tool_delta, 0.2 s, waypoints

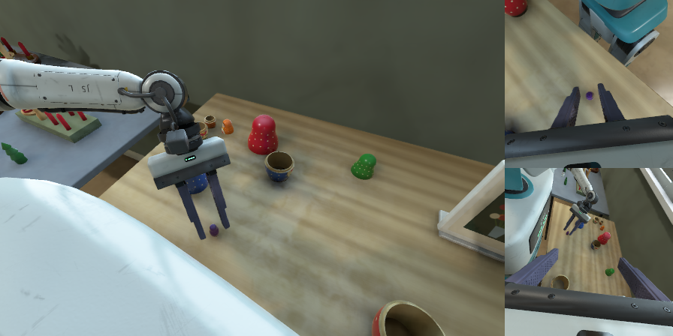R 231 38 9, -48 62 62, 55 -34 77, 128. L -79 406 208, 22 87 -44, -89 0 -46, 39. Base. Head 33 48. Camera 448, 0 75 67, 100 0 0

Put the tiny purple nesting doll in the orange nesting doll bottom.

L500500500500500500472 B500500500 E499500
